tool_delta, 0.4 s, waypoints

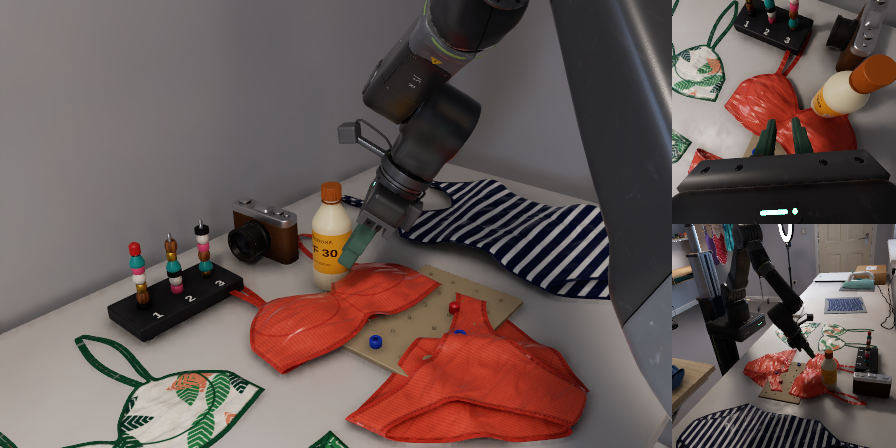R 14 418 752, -49 87 10, 20 0 98, 22. Base. Camera 526, -1 45 90, 100 1 0

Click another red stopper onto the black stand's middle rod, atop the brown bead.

R350529470504500492500 B500500500
